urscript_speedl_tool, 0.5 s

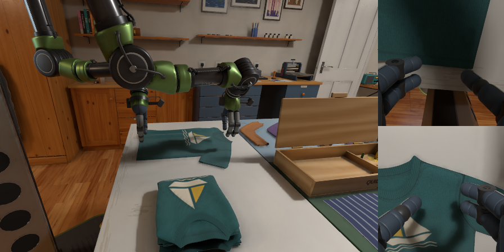R 162 285 682, 0 100 0, 18 0 -98, 44, tips 0 -31 146, 12 30 147, -12 30 147. L -165 285 622, 0 100 0, 18 0 -98, 45, tips 0 32 146, 12 -30 147, -12 -31 147. Base. Camera 362, 1 37 93, 100 -3 0

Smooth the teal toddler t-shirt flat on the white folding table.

speedl(in_tool([-0.003, -0.001, 0.021, 0.00, 0.00, 0.00]), a=5) # right
rq_move(165) # right
set_thumb([0.000, 0.000, 0.000]) # right
set_index([0.000, 0.000, 0.000]) # right
set_middle([0.000, 0.000, 0.000]) # right
speedl(in_tool([0.000, -0.003, 0.022, 0.00, 0.00, 0.00]), a=5) # left
rq_move(164) # left
set_thumb([0.000, 0.000, 0.000]) # left
set_index([0.000, 0.000, 0.000]) # left
set_middle([0.000, 0.000, 0.000]) # left
set_base([0.000, 0.000, 0.000])
